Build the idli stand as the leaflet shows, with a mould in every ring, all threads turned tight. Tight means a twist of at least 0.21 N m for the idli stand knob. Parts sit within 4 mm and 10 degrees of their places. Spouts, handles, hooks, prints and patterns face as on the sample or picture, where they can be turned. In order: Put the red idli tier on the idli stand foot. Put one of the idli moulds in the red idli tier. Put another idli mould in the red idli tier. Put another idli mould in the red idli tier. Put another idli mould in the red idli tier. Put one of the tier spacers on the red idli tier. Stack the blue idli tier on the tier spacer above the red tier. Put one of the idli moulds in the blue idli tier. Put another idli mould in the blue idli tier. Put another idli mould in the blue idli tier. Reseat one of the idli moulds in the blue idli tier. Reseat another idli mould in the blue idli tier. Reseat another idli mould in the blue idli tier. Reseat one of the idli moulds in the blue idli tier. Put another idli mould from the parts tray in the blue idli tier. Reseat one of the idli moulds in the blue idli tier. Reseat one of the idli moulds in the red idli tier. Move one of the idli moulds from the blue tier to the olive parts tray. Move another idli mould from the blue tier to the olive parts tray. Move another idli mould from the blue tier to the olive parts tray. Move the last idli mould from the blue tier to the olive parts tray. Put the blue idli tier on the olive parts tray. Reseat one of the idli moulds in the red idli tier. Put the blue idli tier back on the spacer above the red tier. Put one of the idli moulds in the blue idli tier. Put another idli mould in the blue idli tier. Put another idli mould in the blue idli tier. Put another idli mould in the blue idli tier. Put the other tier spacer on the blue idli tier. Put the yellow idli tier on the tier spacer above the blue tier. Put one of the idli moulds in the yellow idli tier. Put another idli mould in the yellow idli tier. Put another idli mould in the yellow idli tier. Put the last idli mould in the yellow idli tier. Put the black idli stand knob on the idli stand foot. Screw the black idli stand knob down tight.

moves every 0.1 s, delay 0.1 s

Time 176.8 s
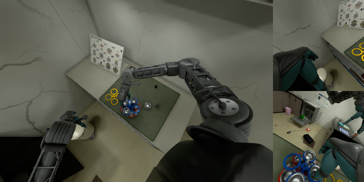C563 R479666314511599492444499417043t515507624i515586625m506543574r490540566e572599338 L413640276500600500577500437096t515512623i521394624m504394625r487393622e414609171

R490519509499502498500
R493526506500503498500
R497525503e491506497
R499515501500501499500
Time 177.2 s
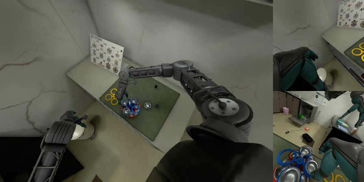C563 R475672318514599490442500419043t515507624i515586625m506543574r490540566e566603337 L413640276500600500577500437096t515512623i521394624m504394625r487393622e414609171

hold
hold
hold
R501505499499500501500
R501510498
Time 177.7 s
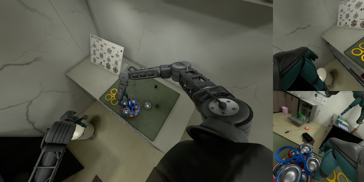C563 R475676318514598490441500419043t515507624i515586625m506543574r490540566e564604337 L413641276500600500577500437096t515512623i521394624m504394625r487393622e414610171

R501513497499500501500
R500512498
R500511500
R500509501
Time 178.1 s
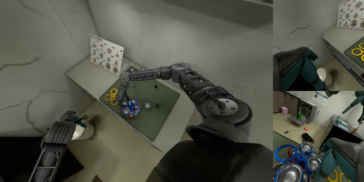C563 R475680317513598489441498419043t515507624i515586625m506543574r490540566e564606336 L413640276500600500577500437096t515512623i521394624m504394625r487393622e414609171

R500506500
hold
hold
Rt500505500i500494500
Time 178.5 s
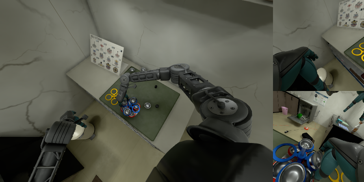C563 R475683317513598489441499419043t515507624i515586625m506543574r490540566e563607335 L413640276500600500577500437096t515512623i521394624m504394625r487393622e414609171

hold
hold
Rt500501500i500498500
Rt500505500i500495500m500500499r500500499
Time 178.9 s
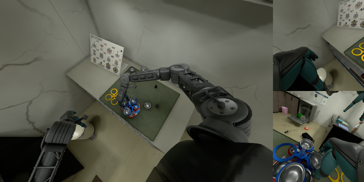C563 R475683317513598489441499419037t515510624i515582625m506543574r490540566e563607335 L413640276500600500577500437096t515512623i521394624m504394625r487393622e414609171

Rt500506500i500494500m500500497r500500497
Rt501508500i501492500
Rt501509499i501491499m500500497r500500497
Rt501510499i501490499m500500497r500500497
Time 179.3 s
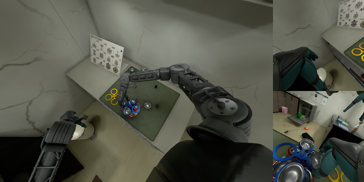C563 R475683317513599489441499419033t515513624i515579625m507544571r490540563e563607335 L413640276500600500577500437096t515512623i521394624m504394625r487393622e414609171

R501498500t500511499i500489499m500500497
R501494500m500500497r500500497
R500492500m500500497r500501497
R500491501t501511499m500500497
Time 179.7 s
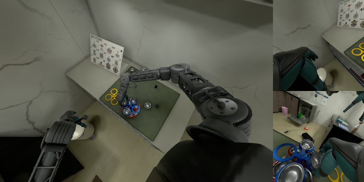C563 R475682317513598489441499419032t515514624i515578625m507544568r490540560e564606335 L413640276500600500577500437096t515512623i521394624m504394625r487393622e414610171

R500489501500501500500
R501487503i502490499m500501497r500501498
R504490510499504500500
R508495520499507500500
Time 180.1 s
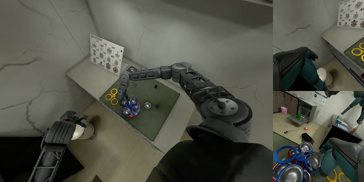C563 R475677318513599489440499420032t515514624i515578626m507544565r490542557e565605336 L413640276500600500577500437096t515512623i521394624m504394625r487393622e414609171

R513502532500511500500
R515505538500515500500
R515508538500516500500
R513508533500515500500e514494501
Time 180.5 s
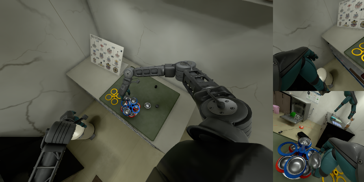C563 R479677329511598486430498429033t515514624i515578626m507545563r490542556e571603337 L413640276500600501577500437096t515512623i521394624m504394625r487393622e414609171

R511510527500512500500
R510511524501511500500
R508513520501510500500
R507515517500510500500
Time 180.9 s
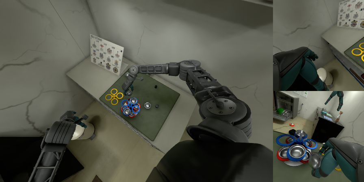C563 R484681340509598485418498443033t515514624i515578626m507545563r490542556e576602337 L413640276500600501577500437096t515512623i521394624m504394625r487393622e414610171

R506518514500509500500
R504520511500508500500
R503522508500507500500
R501521505500507500500
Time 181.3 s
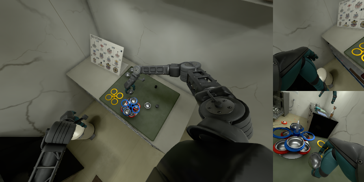C563 R486688346507598484411498454033t515514624i515578626m507545563r490542556e577604336 L413641276500600500577500437096t515512623i521394624m504394625r487393622e414610171

R501514502
R501506500
hold
hold
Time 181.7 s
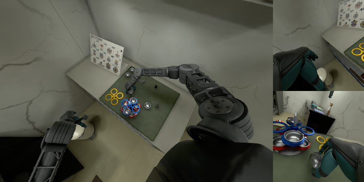C563 R487694348506598483408498460033t515514624i515578626m507545563r490542556e576606334 L413640276500600500577500437096t515512623i521394624m504394625r487393622e414609171

R500500500
R500501500504500502500
R500503499509500504500
R502504498514500506500
R502504497515500507500
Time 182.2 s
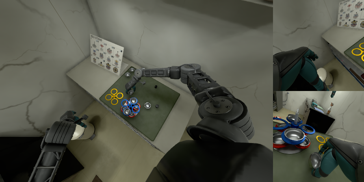C563 R487695348502600491409498460033t515514624i515578626m507545563r490542556e578606334 L413640276500600500577500437096t515512623i521394624m504394625r487393622e414610171

R501504498516500507500e516491501
R501504498515500507500
R500505499514500507500
R501507499512500505500
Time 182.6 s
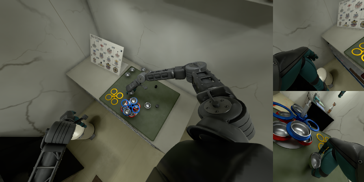C563 R487696348492599512409498459032t515514624i515578626m507545563r490542556e584603334 L413640276500600500577500437096t515512623i521394624m504394625r487393622e414609171

R500506498508500503500t501505500i500495500
R500504499t500501500i500499500
Rt500498500i500502500
Rt500496500i500504500
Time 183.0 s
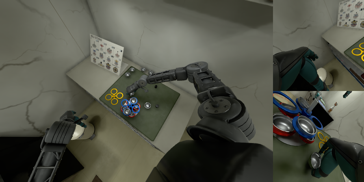C563 R487698348489597522409498459034t515513624i515579626m507545563r490542556e586602334 L413640276500600500577500437096t515512623i521394624m504394625r487393622e414609171

Rt500494500i500507500m500499503r500499502
Rt500496500i500505500m500500506r500499505
Rt500499500m500498507r500498506
R500499500t500499500i500502500m500500506r500499506
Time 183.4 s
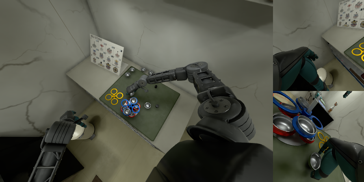C563 R487698348489597522409498459042t515508624i515585626m507544567r490541560e586602334 L413640276500600500577500437096t515512623i521394624m504394625r487393622e414609171

R501493498500501501500m500500505r500499505
R502487497500503500500r500500503
R503481495499506500500m500500502r500500502
R502479493499509500500
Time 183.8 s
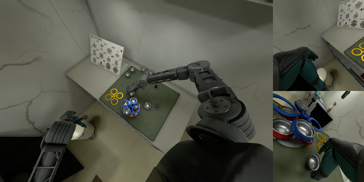C563 R487695347489597522408498462043t515507624i515586626m507544573r490540565e588601334 L413640276500600500577500437096t515512623i521394624m504394625r487393622e414609171

R503478490499511500500
R503479488498512499500
R504481485498513499500
R504482485498514499500
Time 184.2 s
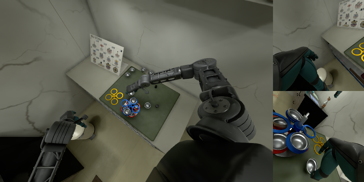C563 R488686343493597521403498476043t515507624i515587626m507543574r490540566e593596334 L413640276500600500577500437096t515512623i521394624m504394625r487393622e414609171

R504484482498515499500
R504485481498516499500
R504487478498516500500
R504488476498516500500
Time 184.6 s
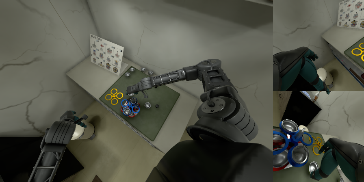C563 R490680335499598520400499497043t515507624i515587626m507543574r490540566e597596332 L413640276500600500577500437096t515512623i521394624m504394625r487393622e414609171

R505488474498516500500
R505490473499516499500m500500501
R504495477499513499500
R503500483499508499500
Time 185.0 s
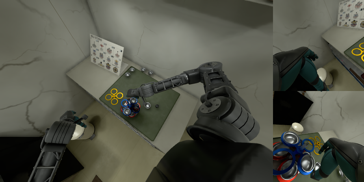C563 R493675325503598518402500519043t515507624i515587626m507543574r490540566e600598330 L413640276500600500577500437096t515512623i521394624m504394625r487393622e414609171

R502501492499504500500
R501501497
hold
hold
R500507500500500501500
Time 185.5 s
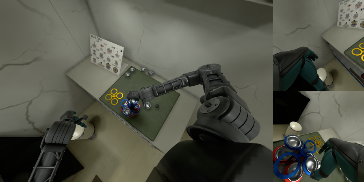C563 R493675322504598517403500524043t515507624i515587626m507543575r490540566e600601329 L413640276500600500577500437096t515512623i521394624m504394625r487393622e414609171

R500514501
R501517501501500501500
R501515501t500504500i500497500
R500510500
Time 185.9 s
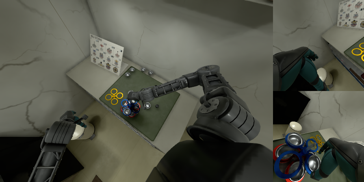C563 R493680322503598517403499524043t515507624i515587626m507543575r490540566e600603328 L413640276500600500577500437096t515512623i521394624m504394625r487393622e414609171

R500506500t500504500
R500503500t500504500i500497500
Ri500497500
Rt501504500i500497500
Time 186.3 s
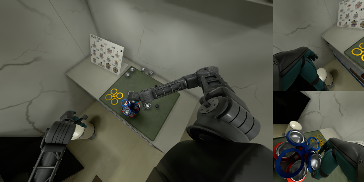C563 R493683322503598518403498524038t515510624i515583626m507543575r490540566e599604327 L413640276500600500577500437096t515512623i521394624m504394625r487393622e414609171

Ri500501500
R500497500t501504500
R500494500t500503500i500497500m500500499
R499492500t501508499i501490499m500500497r500501498
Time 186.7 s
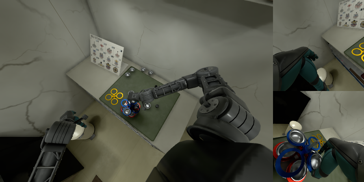C563 R493682322503598518403499524036t515512624i515583626m507543575r490540566e599604327 L413640276500600500577500437096t515512623i521394624m504394625r487393622e414609171

R499491501t501514498i501484498r500500497
R500488501t501515498i501485498m500500497r500500497
R502487502t501517498i501484498m500500497r500500497
R507490507500499500500m500500497r500500497
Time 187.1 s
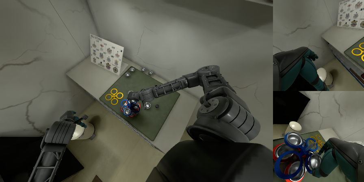C563 R493679322503598518403498524031t515515624i515579625m507543571r490540563e600602328 L413640276500600500577500437096t515512623i521394624m504394625r487393622e414609171

R512496513500498500500m500500497r500500497
R519502519499497500500i502483497m500500497r500501497
R523506523499496500500
R523508523500496500500m500500497r500501497
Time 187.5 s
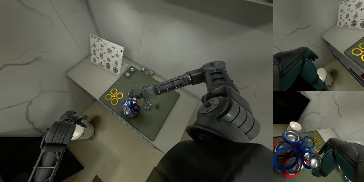C563 R498677327502598517402498522031t515516624i515579626m507544568r490541560e603595329 L413640276500600501577500437096t515512623i521394624m504394625r487393622e414609171

R519509520500497500500
R515510515500497500500
R514511514500497500500i501484498m500501498r500501499
R512513512
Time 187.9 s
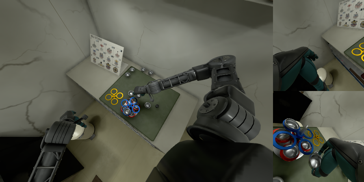C563 R505680335501598517401498517031t515515624i516579625m507544565r490542557e607587330 L413640276500600501577500437096t515512623i521394624m504394625r487393622e414609171

R510515510500498500500
R508518507500498500500
R506519506500498500500
R504521504500498500500
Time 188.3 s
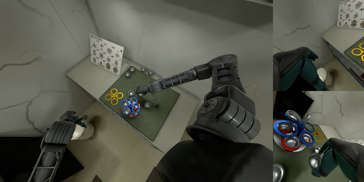C563 R510686339501598517401498514031t515515624i516579626m507545563r490543556e608587329 L413640276500600500577500437096t515512623i521394624m504394625r487393622e414609171

R502521503500498500500
R502515501
R501506500
hold
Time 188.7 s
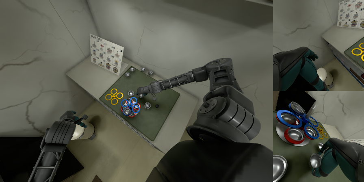C563 R511694340500599517401498511031t515515624i516579626m507545563r490543556e607592329 L413640276500600500577500437096t515512623i521394624m504394625r487393622e414609171

hold
hold
R500503500
R500507500
R500510500
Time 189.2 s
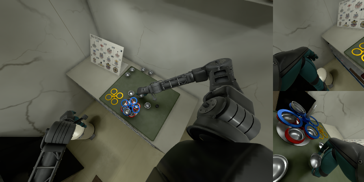C563 R511694340500598517401498511031t515515624i516579626m507545563r490543556e607592329 L413640276500600500577500437096t515512623i521394624m504394625r487393622e414609171

R500509500t501513498i501488498
R500506500t500504500i500496500
Rt500499500i500501500
R500502500t500497500i500503500
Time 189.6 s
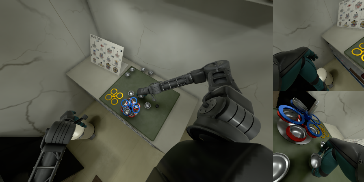C563 R511697340500598517401498511032t515515624i515579625m507545563r490543556e606594328 L413640276500600500577500437096t515512623i521394624m504394625r487393622e414609171

Rt500495500i500505500
Rt500494500i500505500m500499505r500499504
Rt500496500i500503500m500500506r500499505
Rm500500506r500499505
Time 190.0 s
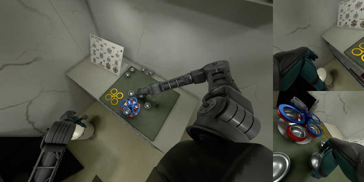C563 R511698340500598517401498511039t515510625i515584626m507544564r490542557e606595328 L413640276500600500577500437096t515512623i521394624m504394625r487393622e414609171

R500495499t501499500i500501500m500500506r500499505
R500488498t500499500m500499505r500499505
R500478496
R498470493499501500500
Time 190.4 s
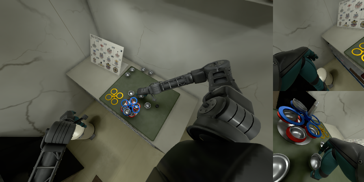C563 R511696340500598517401498511042t515508625i515586626m507544573r490541564e606593328 L413640276500600500577500437096t515512623i521394624m504394625r487393622e414609171

R497467491498501500500
R495468490498501500500
R494471488497502500500
R492473486497502501500
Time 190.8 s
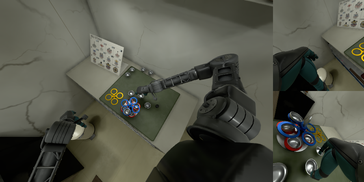C563 R510684337501599516401499512042t515507625i515586626m507543574r490540566e608585330 L413640276500600501577500437096t515512623i521394624m504394625r487393622e414609171

R491476485497502501500
R489479484498501500500
R487483482498501500500
R485487480498502500500
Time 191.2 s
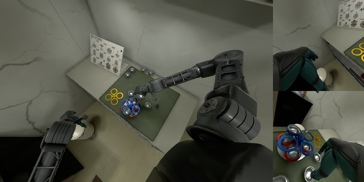C563 R507674331500599512401498515042t515507625i515586626m507543574r490540566e609581330 L413640276500600500577500437096t515512623i521394624m504394625r487393622e414609171

R484490479497502500500e492512502
R481493478497502500500
R478496475497502500500
R474499469496502500500
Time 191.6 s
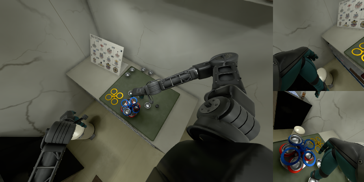C563 R500669322501600509402499518042t515507625i515586626m507543574r490540566e606586331 L413640276500600500577500437096t515512623i521394624m504394625r487393622e414609171

R471501465496503501500
R469504463496503501500
R471507465497502500500
R474509471497502500500
